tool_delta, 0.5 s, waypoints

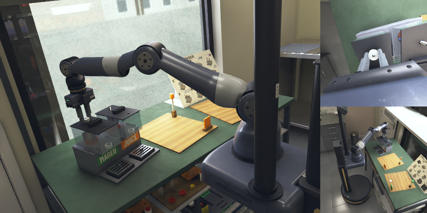R -366 402 983, 0 100 0, 57 -1 82, 27. Base. Camera 620, -5 37 93, 99 13 0

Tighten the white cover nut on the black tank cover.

R500500499500500609493 B500500500
